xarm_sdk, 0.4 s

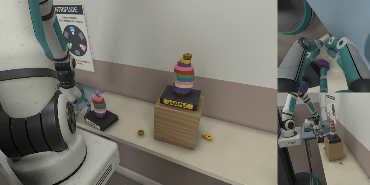R 343 281 34, -7 5 -100, 100 0 -7, 55, tips 0 -16 147, 16 -5 147, 10 13 147, -43 60 147, -16 -5 147. Camera -78 -296 523, 76 40 -51, 45 -89 -3
arm.set_servo_cartesian([342.9, 281.0, 34.5, -175.7, -2.9, 89.6])
arm.set_gripper_position(294)
arm.move_thumb(0.0, -16.0, 146.9)
arm.move_index(15.7, -5.2, 146.6)
arm.move_middle(9.6, 13.2, 146.6)
arm.move_ring(-43.3, 59.7, 146.8)
arm.move_little(-15.7, -5.1, 146.7)

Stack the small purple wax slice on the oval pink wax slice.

arm.set_servo_cartesian([349.6, 283.0, 30.4, -175.8, -3.0, 89.6])
arm.set_gripper_position(291)
arm.move_index(15.2, -5.4, 146.7)
arm.move_middle(9.5, 13.3, 146.9)
arm.move_ring(-43.3, 60.0, 146.9)
arm.move_little(-15.4, -5.1, 146.9)
